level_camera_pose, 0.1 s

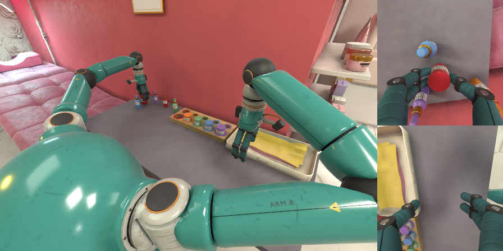R 174 360 417, 6 100 7, -61 9 -78, 79, tips 0 -49 146, 12 47 146, -12 47 147. L -296 452 1015, 0 100 0, -65 0 76, 33, tips 0 25 146, 12 -25 147, -12 -26 147. Base. Camera 503, -1 55 83, 100 2 0
R544590354506600507439509422079t500500500i500500500m500500500 L426613504500600500435500576033t500500500i500500500m500500500 B500500500

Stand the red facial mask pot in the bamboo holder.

L426609504500600501435500576018t500493498i500504499m500506498
